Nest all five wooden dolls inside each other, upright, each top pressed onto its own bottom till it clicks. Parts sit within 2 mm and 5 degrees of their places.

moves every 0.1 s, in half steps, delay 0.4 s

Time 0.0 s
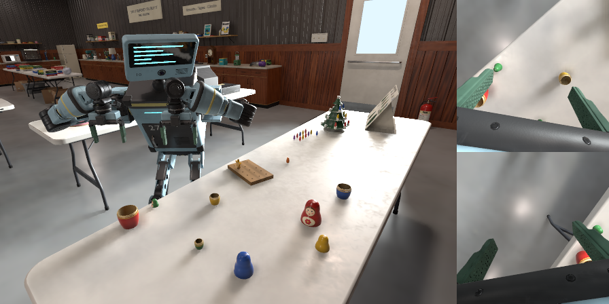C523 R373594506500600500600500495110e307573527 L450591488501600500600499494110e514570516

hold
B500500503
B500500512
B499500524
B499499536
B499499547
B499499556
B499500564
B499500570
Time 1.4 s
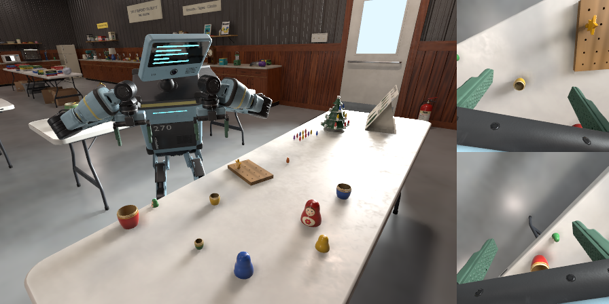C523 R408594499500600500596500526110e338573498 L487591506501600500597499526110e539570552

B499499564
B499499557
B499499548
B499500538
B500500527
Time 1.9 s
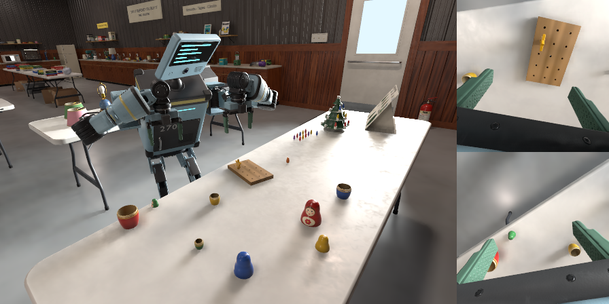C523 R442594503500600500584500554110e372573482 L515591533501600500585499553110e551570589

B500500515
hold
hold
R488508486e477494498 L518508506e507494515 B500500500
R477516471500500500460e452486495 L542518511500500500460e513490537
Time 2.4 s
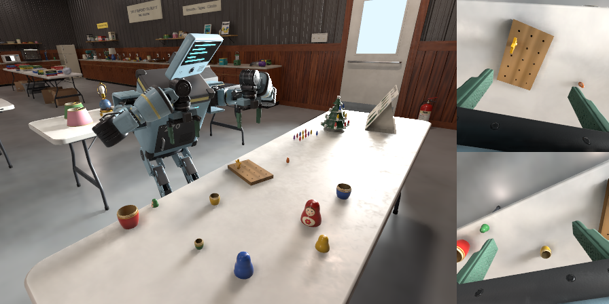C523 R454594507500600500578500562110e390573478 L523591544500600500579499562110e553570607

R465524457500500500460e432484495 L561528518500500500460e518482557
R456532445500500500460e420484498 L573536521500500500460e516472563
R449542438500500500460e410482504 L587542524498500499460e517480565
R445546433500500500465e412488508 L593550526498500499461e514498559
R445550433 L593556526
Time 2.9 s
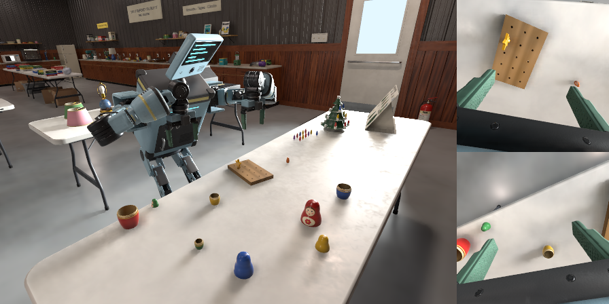C523 R449598501500600500578500563095e381571477 L531595546501600501579499562091e555568614

R447554434 L590560526
R450560439 L586566525
R451566442 L582572523
R456570448 L573578521
R463576453 L565584520
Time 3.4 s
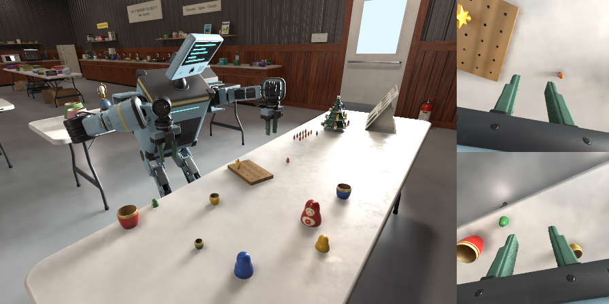C523 R435611483500600500578500563045e359571479 L555608553500600500579500562037e559569629

R475568467 L545574513
R484554481 L527560507
R491540491 L512544504
R497530498 L505534504
R500516500 L502518501
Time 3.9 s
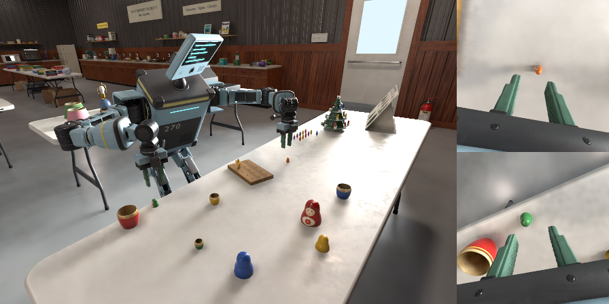C523 R424631470500600501578500563045e348579483 L574631558500600500579500562037e559578634

hold
hold
hold
R498518499 L497512498
R498534496 L498522496
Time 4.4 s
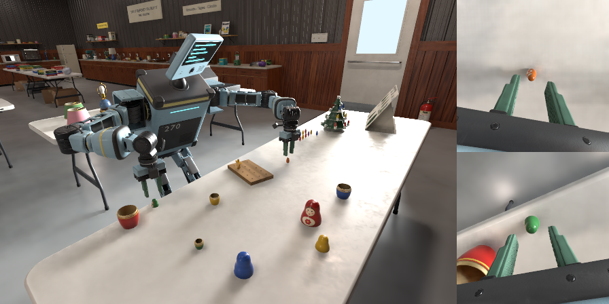C523 R423637469500600500578500563045e347581483 L576637559500600500578500562037e559581634

R498536496 L500524497
R500530500500500500486 L498520499500500500486
R499522502 L499516502
R500516500 L500512500
hold
hold
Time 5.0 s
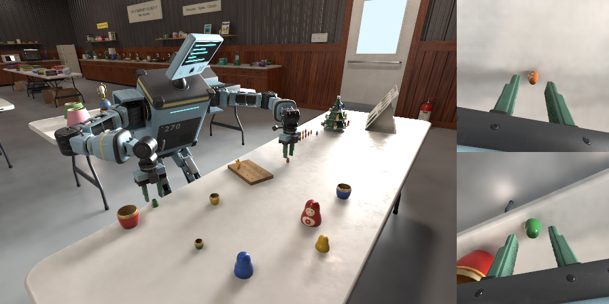C523 R423643468500600500578500562043e347584483 L575641558500600500579500562037e559583634

R500500500498500499469 L500500500500500500477
hold
hold
hold
hold
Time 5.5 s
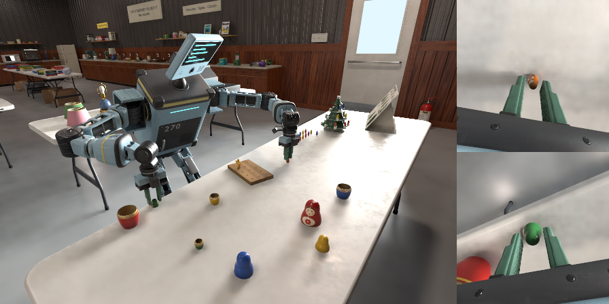C523 R423646468500600500578500562021e347584483 L575643558500600500578500562012e559583634

hold
R500480500 L500480500
R500458500 L497458498
R503436500 L489436495
R508420499 L479424487
R517408497e523466489 L464420478
R524404495 L450424471
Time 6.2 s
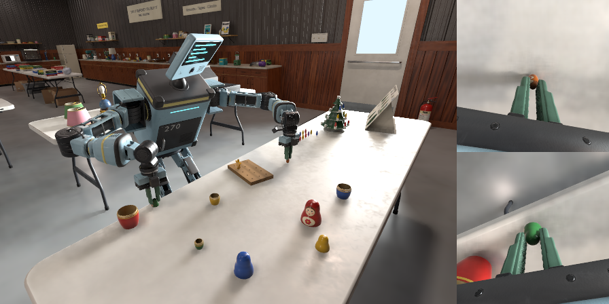C523 R423643468500600500578500562021e346583483 L575640558500600500579500562011e559582634

R532404494 L437430464
R540406492 L432438460e493470458
R550412492 L442458465e493474462
R556420491 L453476473
R551438491e556454494 L464492481e496496485
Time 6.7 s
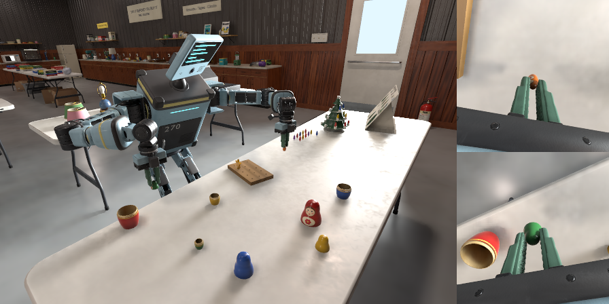C523 R427619467501600500578500563021e353575481 L566620553501600500578500562011e559575628

R543456492500500500500e546454499 L476500485499500502500
R534474495e532468501 L486502492
R525490496e524480500
R514498498e512488501
R504500498
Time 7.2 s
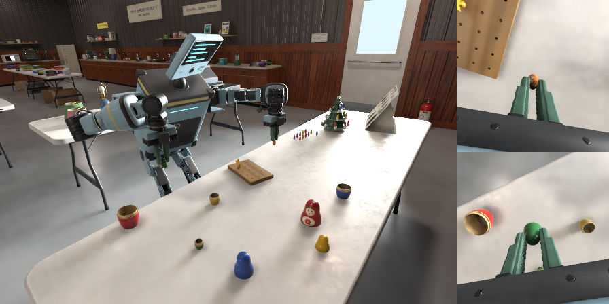C523 R440598465500600500578500563021e368564478 L552612545501600500579500562011e557571621

hold
hold
hold
B505498497
B515494491
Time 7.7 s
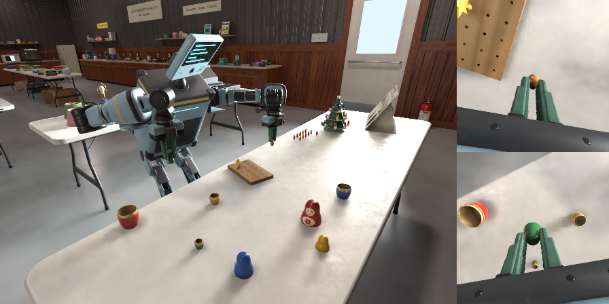C523 R445596464500600500578500563021e371561479 L551612545500600500579500562011e557571620

B525490484
B535485478
B543482473
B550479469
B555476465
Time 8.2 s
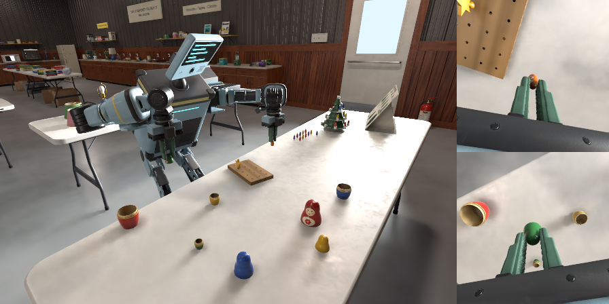C523 R443595460500600499579500561021e369561474 L551612539500600499580500560011e559571611

B558474463
B559474461
B560474461
B558475463
B555476465
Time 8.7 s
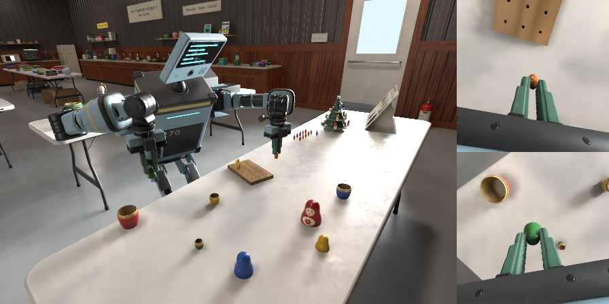C523 R430596426500600500586500550021e359561451 L547612490500600500587500550011e564571564

L500500500 B548479469
B541482473
B533486479
B525490485
B514494491
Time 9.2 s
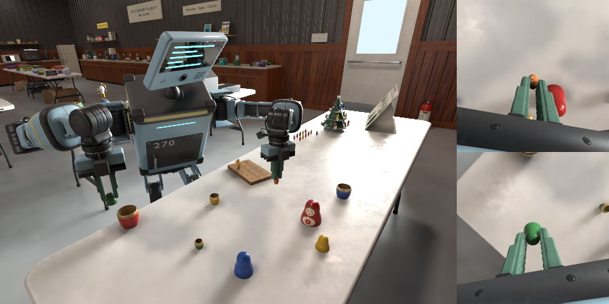C523 R413596395500600500592500539021e345561427 L537612443500600500592500538011e563571511

B505498496
hold
hold
hold
hold
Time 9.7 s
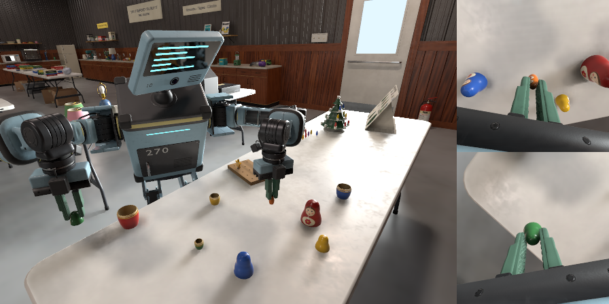C523 R403596380500600500594500533021e338561419 L530613421500600500595500532011e561571491

R500500500
hold
hold
hold
L484504495
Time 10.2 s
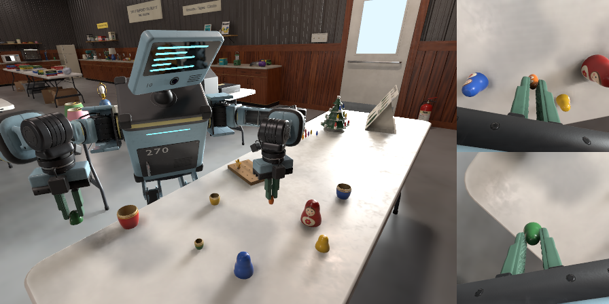C523 R403596381500600500594500533021e338561419 L530612422500600500595500532011e561571491

L463506490
L442510485
L430514481
L418516477
L413518476
L410520477
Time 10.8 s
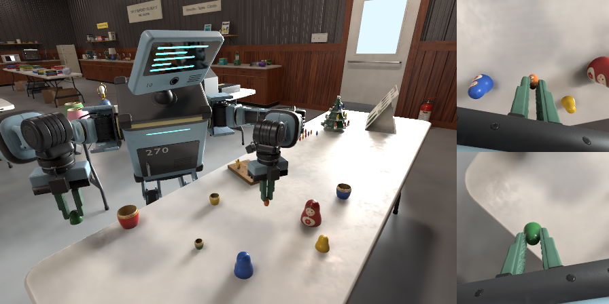C523 R403596381500600500594500533021e338561419 L523613420500600500595500532011e558572487

L409524476
L410526477
L413528476e444506454
L415530478
L418532477
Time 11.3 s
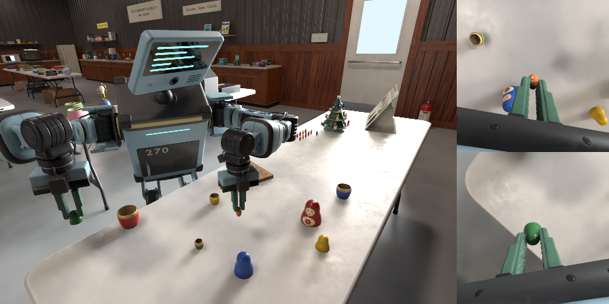C523 R403596381500600500594500533021e338561419 L499619413500600500595500532011e546574474

L436534483
L455532490
L475528494
L485524497
L494516498
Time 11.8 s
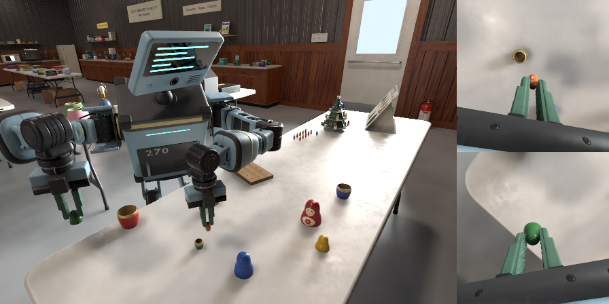C523 R403596381500600500594500533021e338561419 L478627408501600500595499532011e531577463

hold
hold
hold
L497510510
L493522520
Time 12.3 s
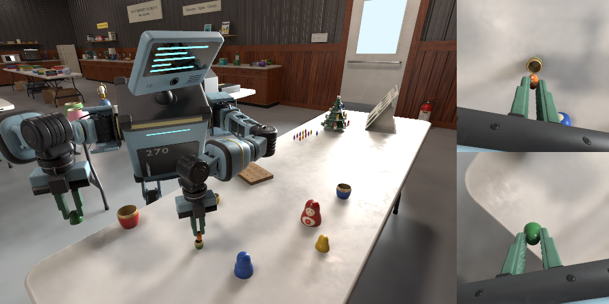C523 R403596381500600500594500533021e338561419 L474633407500600500595500532011e528580461

L495530516
L498532506
L499528502
L500522500
L500514500
L500510500
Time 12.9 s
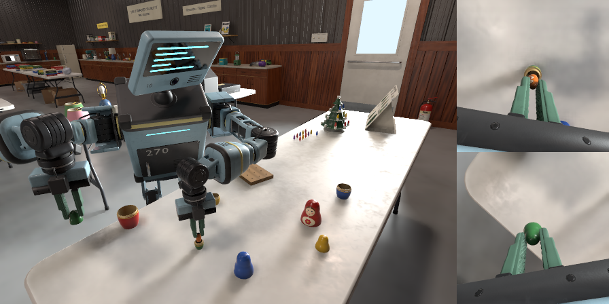C523 R403596381500600500594500533021e338561419 L473638409500600500595500532011e529583462

L500506500
hold
hold
L500502500500500500516
hold
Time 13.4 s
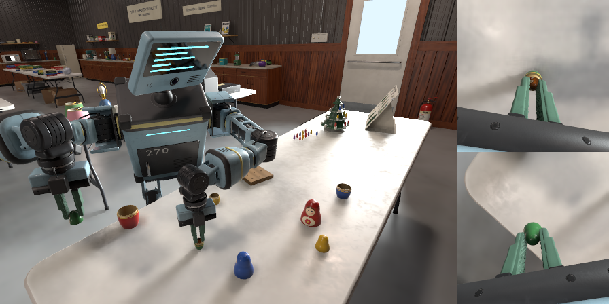C523 R403596381500600500594500533021e338561419 L473642409500600500595500532011e529585462

hold
hold
R509502504 L500488500
R527508510 L502468501
R550514517 L517452497500498500527
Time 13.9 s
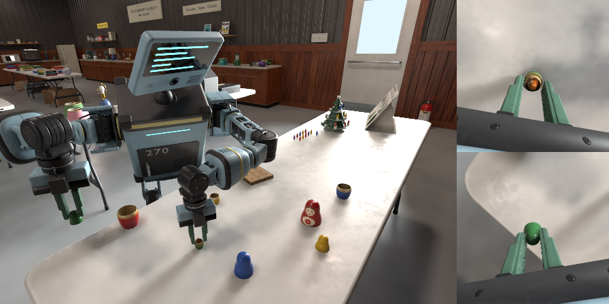C523 R403596381500600500594500533021e338561419 L473642409500600500595500532027e529585462

R568518522 L542446496502494501500
R583524528 L570450496502492501500
R594530531e563502482 L590460496500492500500
R595532532e569500483 L600470496500492500500
R594532531 L605478495500492500500
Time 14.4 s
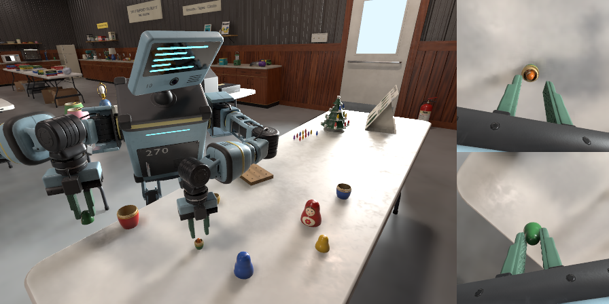C523 R415599386500600500594500533021e345562417 L479632409500600500594500535053e532581463

R594536531 L605484495501492498500
R594540531 L605488495501492498500
R594544531 L607492496500490500500
R589546530 L607494496500490500500
R588552529 L607496496498492499500
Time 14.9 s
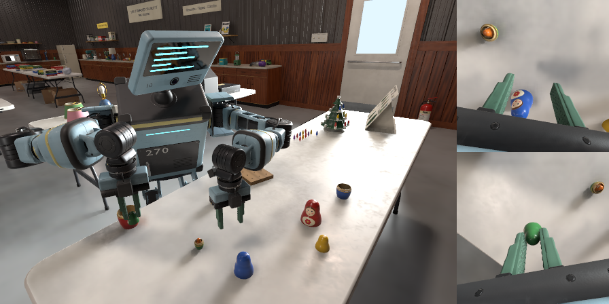C523 R438608394500600500594500533021e364563412 L504625408500600500591500541054e545577472

R582558527 L605500495500492497500
R568560522 L607504496501492498500
R547554517 L607506496500492500500
R526544509 L605510495500492500500
R512536504 L604516497500492497500
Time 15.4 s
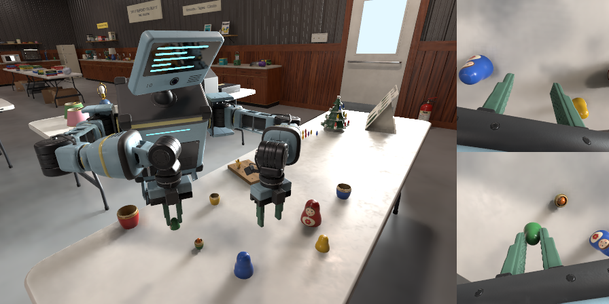C523 R463621402500600500594500533021e386570412 L533624407500600500587500549054e553576481

R504524501 L590520496500492497500
L570522496500492500500
L548524498500492500500
L528524498500494497500
L513520499
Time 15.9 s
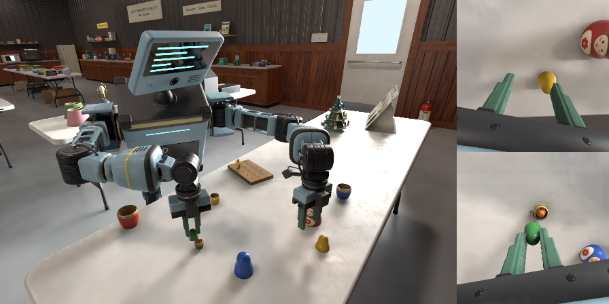C523 R470633405500600500594500533021e393576414 L561627406500600500583500556054e555577482

hold
L500502500500498500500
hold
hold
R511508515 L501516498
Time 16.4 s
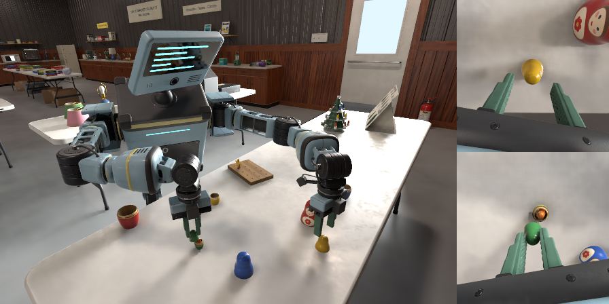C523 R470633405500600500594500533021e393576414 L568632405500600500581500559054e553579481

R519518531e521502505 L502532497
R516528526 L501536498
R507530510 L500530500500500500486
R502528504 L500522500
R500520500 L500514500500500500460
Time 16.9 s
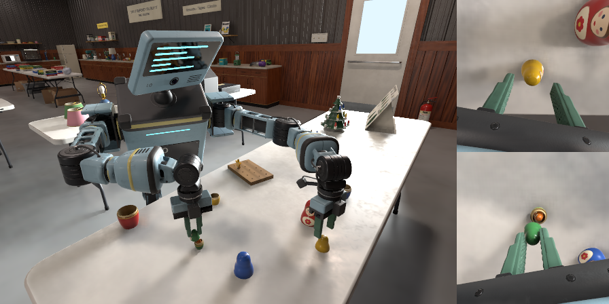C523 R473635409500600500594500533021e395576414 L568636405500600500580500560054e553580480

R500514500 L500508500500500500460
R500510500
hold
hold
R500492500 L500488500
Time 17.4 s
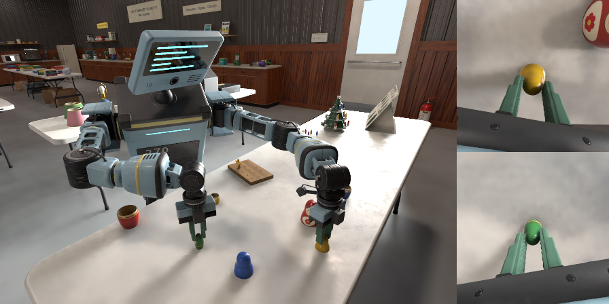C523 R473641410500600500594500533021e396579415 L568640405500600500580500560029e552583480

R500472500 L500468500
R500446503 L499442502
R500430510 L496426502
R503424520 L492416504
R506422529 L488412506
R509426541 L485412511
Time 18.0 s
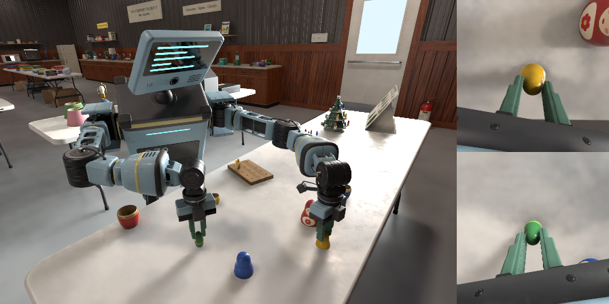C523 R473635410500600500594500533021e396576415 L568634405500600500580500560029e553580480

R510432547 L479414515
R510448544 L473414517
R507466538 L469420519e508458516
R506484529 L471438519
R505492524 L475454517
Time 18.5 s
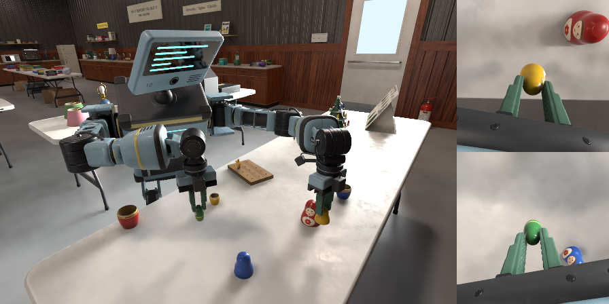C523 R475613420500600500594500533021e398566416 L564608408500600500580500560029e555569483

L481472513
L483486510
L491494506
hold
hold
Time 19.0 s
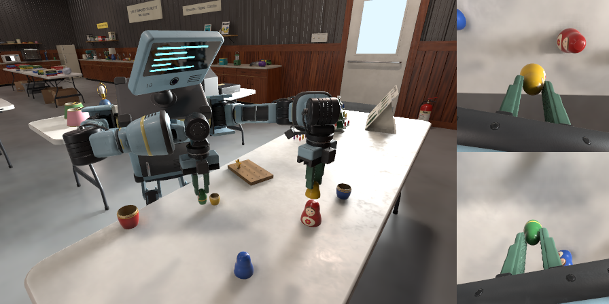C523 R476609426500600500594500533021e400563417 L557595412501600500580499559029e556562486

L500500500
B499500501
B491501506
B477502515
B462503525
L499494509497500500500 B450504533
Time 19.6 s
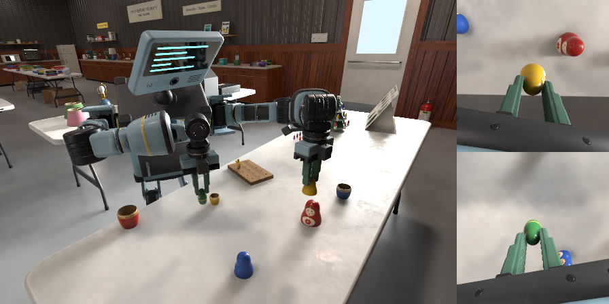C523 R476610426500600500594500533021e400563417 L556594413500600501580499560029e557561487

B445504536
L500498503 B448504534
B457503529
B469503522
B485501511
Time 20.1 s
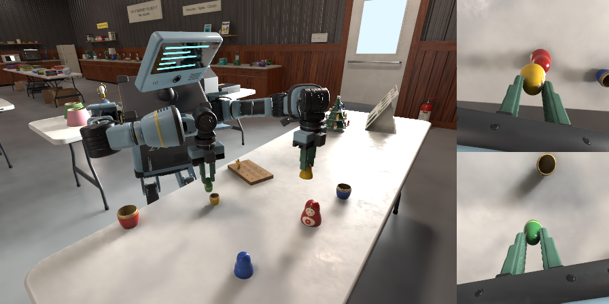C523 R481609452500600500591500542021e406563436 L562594447500600500574500567029e555561521

hold
hold
hold
hold
R499498504
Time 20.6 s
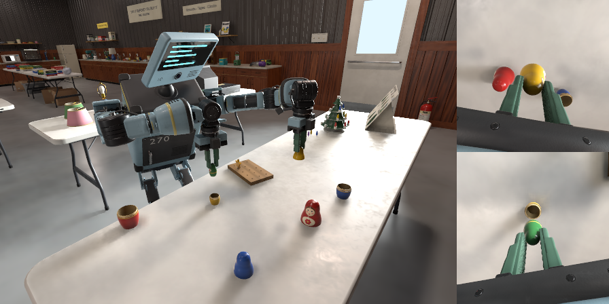C523 R482610470500600500588500548021e408563449 L563594470500600500570500572029e552562543

hold
hold
R500514500
R500530500
R501548498
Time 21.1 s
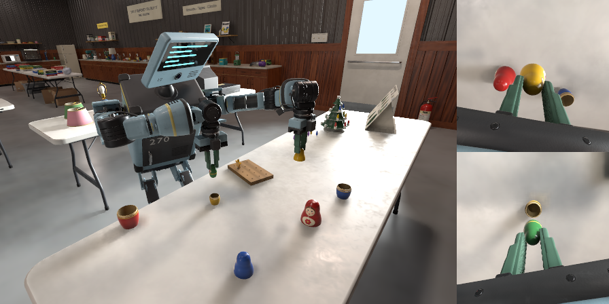C523 R483610469500600500588500548021e408563448 L564594470500600500570500572029e552561543

R500556497
R498556499
R500544500
R500532500
R500522500
